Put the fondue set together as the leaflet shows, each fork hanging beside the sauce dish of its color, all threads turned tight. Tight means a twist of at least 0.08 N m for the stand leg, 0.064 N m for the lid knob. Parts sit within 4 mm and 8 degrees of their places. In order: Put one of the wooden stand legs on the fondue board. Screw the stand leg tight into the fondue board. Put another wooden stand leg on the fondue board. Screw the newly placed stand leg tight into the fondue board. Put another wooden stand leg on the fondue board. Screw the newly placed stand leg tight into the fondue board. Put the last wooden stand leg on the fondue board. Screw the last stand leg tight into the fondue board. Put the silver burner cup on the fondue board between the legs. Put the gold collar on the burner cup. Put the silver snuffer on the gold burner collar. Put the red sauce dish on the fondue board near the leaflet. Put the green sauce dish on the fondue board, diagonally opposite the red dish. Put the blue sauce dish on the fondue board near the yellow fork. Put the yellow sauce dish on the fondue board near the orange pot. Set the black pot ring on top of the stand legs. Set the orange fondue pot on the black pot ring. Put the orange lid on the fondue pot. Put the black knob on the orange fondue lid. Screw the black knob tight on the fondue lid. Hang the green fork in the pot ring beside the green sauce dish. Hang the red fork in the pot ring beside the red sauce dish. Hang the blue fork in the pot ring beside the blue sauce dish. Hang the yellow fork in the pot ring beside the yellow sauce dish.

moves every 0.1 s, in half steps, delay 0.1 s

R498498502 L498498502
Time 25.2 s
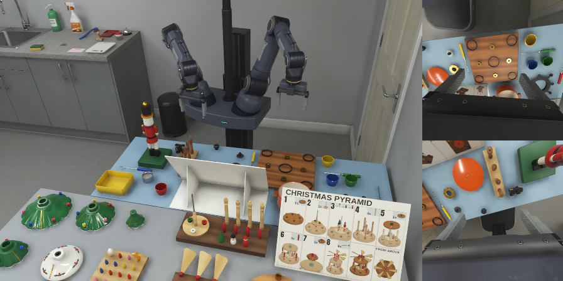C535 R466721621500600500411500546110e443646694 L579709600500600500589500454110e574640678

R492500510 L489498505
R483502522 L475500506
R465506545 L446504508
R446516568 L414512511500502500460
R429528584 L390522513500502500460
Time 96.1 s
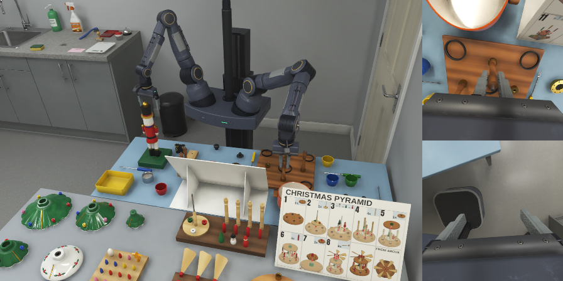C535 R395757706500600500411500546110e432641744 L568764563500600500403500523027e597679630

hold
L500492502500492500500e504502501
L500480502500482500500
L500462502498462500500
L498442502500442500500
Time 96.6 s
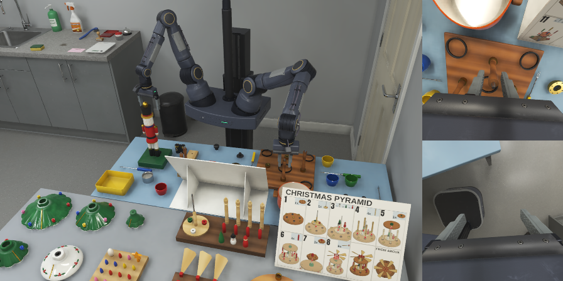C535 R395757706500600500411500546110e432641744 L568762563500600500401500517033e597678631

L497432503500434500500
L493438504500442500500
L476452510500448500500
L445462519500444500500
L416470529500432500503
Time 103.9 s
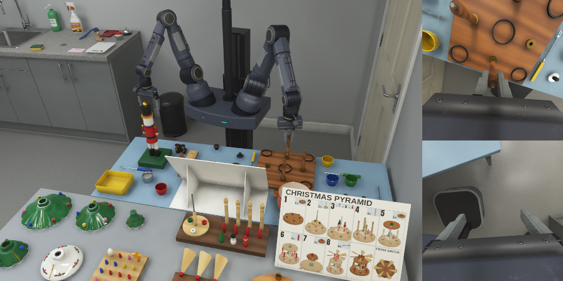C535 R395757706500600500411500546110e432641744 L579757603500600500400500501017e570643658

L498524502
L500520502
L500510502
L500504502
hold
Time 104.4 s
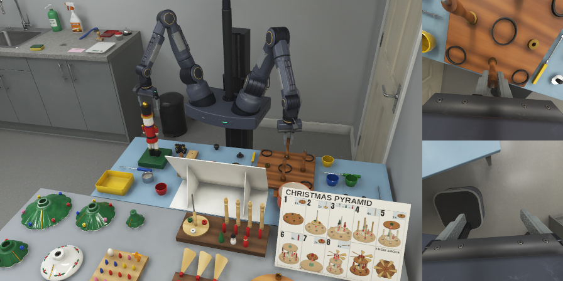C535 R395757706500600500411500546110e432641744 L579762603500600500400500501017e570645654

hold
L500504502500548500500
L500504502500596500500
L500504502500616500500
L500504502500616500500
L498504502500616500500
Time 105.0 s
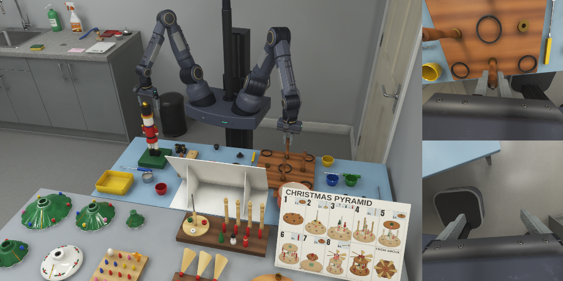C535 R395757706500600500411500546110e432641744 L579762603500600500417500555017e571645655

L498504502500618500500
L498504502500618500500
L498504502500618500500
L498504502500618500500
L498504502500618500500
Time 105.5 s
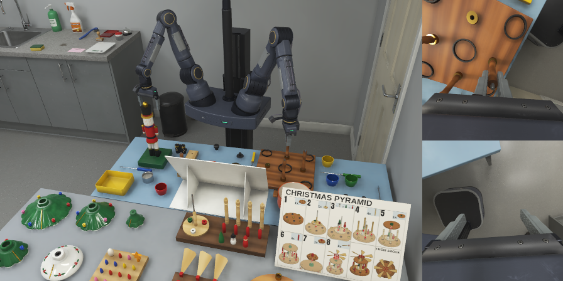C535 R395757706500600500411500546110e432641744 L579762603500600500510500600017e574645655

L498504502500616500500e515506505
L498504502500620500500
L498504502500618500500
L498504502500616500500
L498504502500618500500
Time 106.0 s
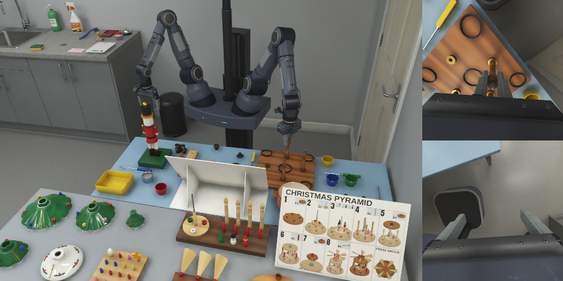C535 R395757706500600500411500546110e432641744 L579762603500600500593500536017e577646657

L498504502500618500500
L498504502500618500500
L500504502500616500500
L500504502500618500500
L500504502500618500500
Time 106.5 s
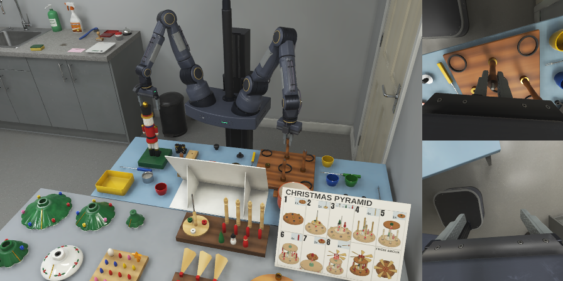C535 R395757706500600500411500546110e432641744 L579762603500600500575500434017e579647657

L500504502500618500500
L500504502500610500510
L500504502500568500509
L500504502500524500500
hold
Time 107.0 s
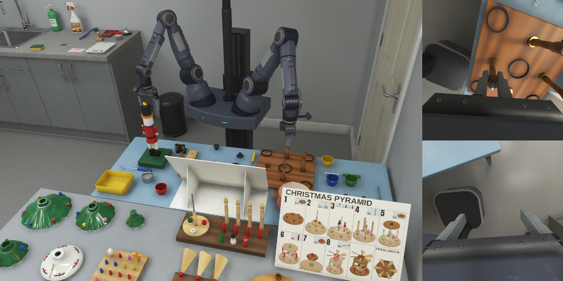C535 R395757706500600500411500546110e432641744 L579762603500600500490500400021e580647658

L500498502500492500500
L500498502500452500500
L500498500500408500500
L500498500500388500500
L500498502500384500500
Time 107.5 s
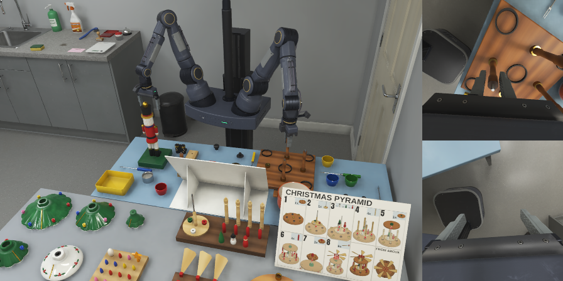C535 R395757706500600500411500546110e432641744 L579763603500600500523500403026e580647657

L500498502500386500500
L500500502500386500500
L500500502500384500500
L498500502500384500500e498498498
L500498502500384500500
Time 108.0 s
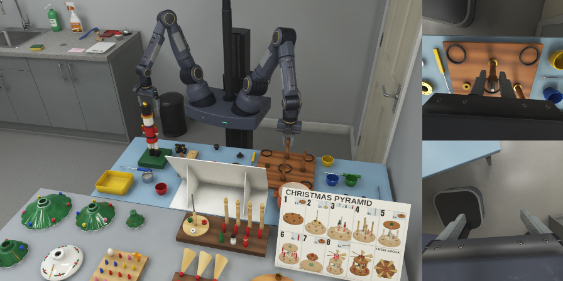C535 R395757706500600500411500546110e432641744 L579763603500600500597500477026e577647656

L500498502500384500500
L500498500500382500500
L500500500500384500500
L500500502500386500500
L500498502500384500500
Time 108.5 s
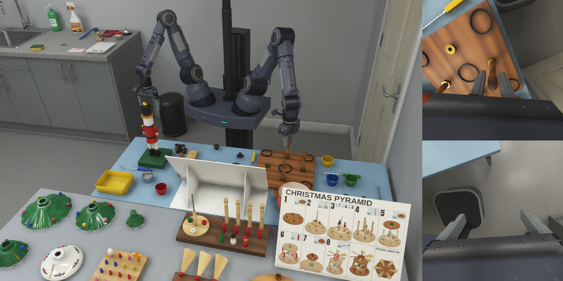C535 R395757706500600500411500546110e432641744 L579763603500600500566500575026e576646656

L500498502500384500500
L500500502500384500500
L500500500498384500500
L500498502498382500500
L500498502500386500500
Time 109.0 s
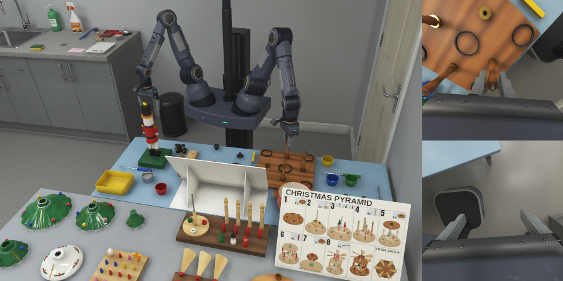C535 R395757706500600500411500546110e432641744 L579763603500600500462500592026e573645655

L500498502500386500500e495500497
L500500502500384500500
L500500502500394500474
L500498500500434500500
L500498502500478500500
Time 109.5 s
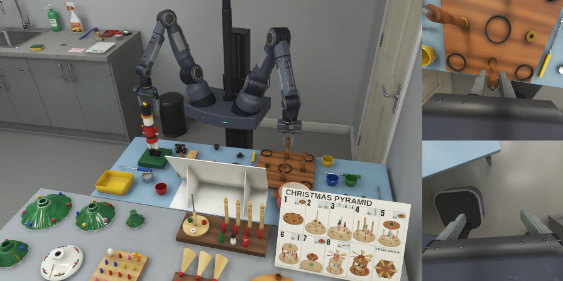C535 R395757706500600500411500546110e432641744 L579763603500600500401500511026e570645654

L500500502500496500500
hold
hold
hold
hold
L500500502500550500500
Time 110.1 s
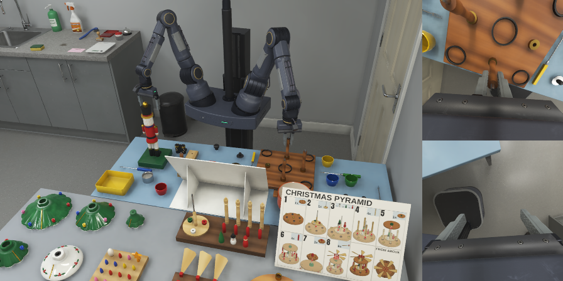C535 R395757706500600500411500546110e432641744 L579763603500600500400500501017e570645654

L500500502500598500500
L500500502500614500500
L500500502500614500500
L498500502500616500500
L498500502500616500500
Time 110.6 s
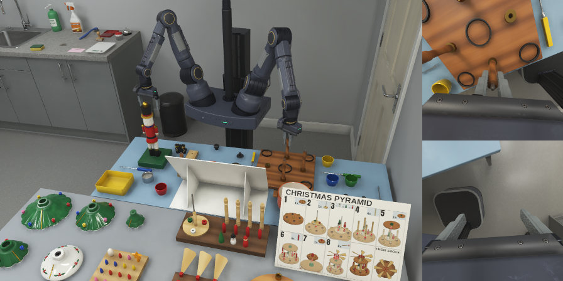C535 R395757706500600500411500546110e432641744 L579763603500600500439500579017e572645655

L498500502500618500500
L498500502500618500500
L498500502500618500500
L498500502500616500500
L498500502500614500500
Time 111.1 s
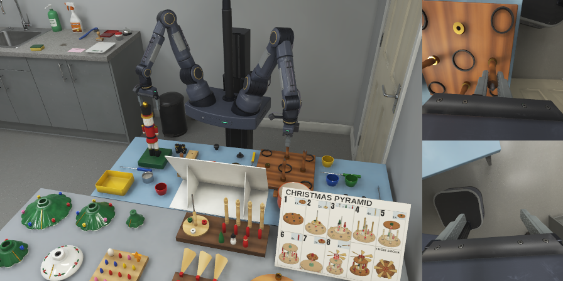C535 R395757706500600500411500546110e432641744 L579763603500600500533500594017e575646655

L498500502500616500500
L498500502500618500500
L498500502500614500500
L498500502500618500500
L498500502500618500500
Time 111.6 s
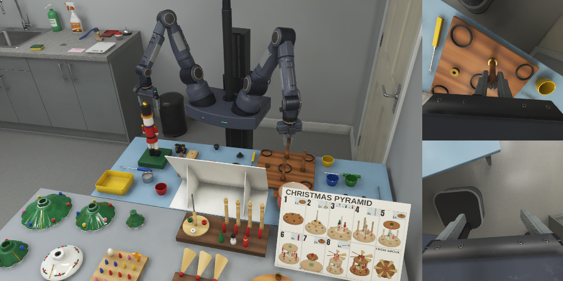C535 R395757706500600500411500546110e432641744 L579763603500600500600500504017e577646656

L499500504500616500500e516504507
L501500504500614500500
L501500504500618500500
L500500502500616500500
L500500502500616500500
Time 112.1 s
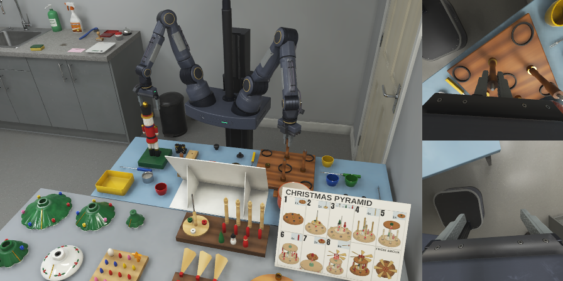C535 R395757706500600500411500546110e432641744 L579763603500600500548500412017e580647657

L500500502500606500510
L500500502500568500509
L500500502500524500500
hold
hold
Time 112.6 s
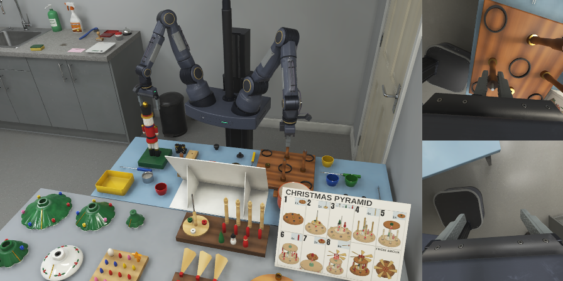C535 R395757706500600500411500546110e432641744 L579763603500600500488500401025e581648657

hold
L500498502500492500500
L500498502500452500500
L500498502500408500500
L500498500500390500500
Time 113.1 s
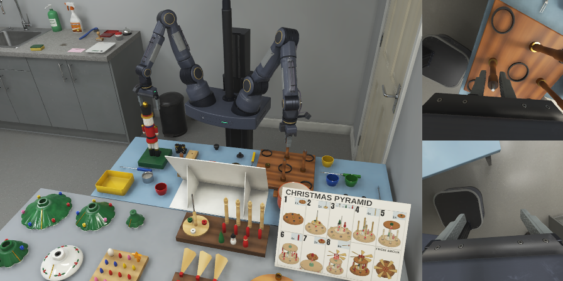C535 R395757706500600500411500546110e432641744 L579763603500600500514500401026e581648657

L500498500500386500500
L500500502500384500500
L500500502500384500500
L500498502500386500500
L500498500500384500500
